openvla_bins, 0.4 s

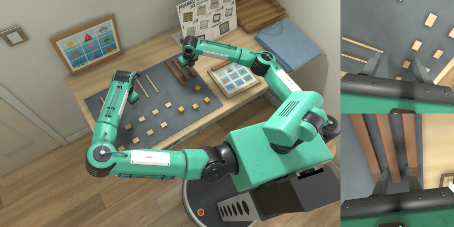R 95 -261 1373, -3 42 91, 85 -47 24, 38. L -204 -58 1188, -2 42 91, 69 66 -29, 70. Base. Camera 1188, 3 -42 -91

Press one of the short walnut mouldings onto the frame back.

123 127 131 128 128 128 89 128 128 128 128 128 128 161 128 128 128
